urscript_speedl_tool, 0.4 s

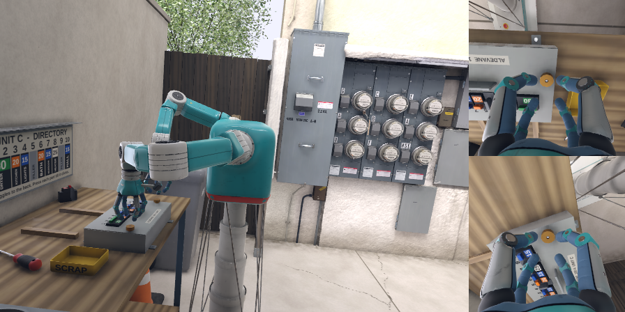R -299 394 1271, -3 100 0, 38 1 -93, 42, tips 0 -28 123, 28 0 123, 0 28 123, -28 0 123. L -315 396 971, 1 100 0, 69 0 -72, 44, tips 0 29 123, 29 0 123, 0 -28 123, -28 0 123. Base. Camera 521, 1 17 99, 100 -9 0

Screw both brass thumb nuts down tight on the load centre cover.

speedl(in_tool([0.006, -0.188, -0.041, 0.12, -0.16, -0.04]), a=5) # right
rq_move(169) # right
set_thumb([0.000, 0.000, 0.000]) # right
set_index([0.000, 0.000, 0.000]) # right
set_middle([0.000, 0.000, 0.000]) # right
set_ring([0.000, 0.000, 0.000]) # right
speedl(in_tool([-0.097, -0.034, -0.054, 0.20, -0.23, -0.78]), a=5) # left
rq_move(167) # left
set_thumb([0.000, 0.000, 0.000]) # left
set_index([0.000, 0.000, 0.000]) # left
set_middle([0.000, 0.000, 0.000]) # left
set_ring([0.000, 0.000, 0.000]) # left
set_base([0.000, 0.000, 0.000])
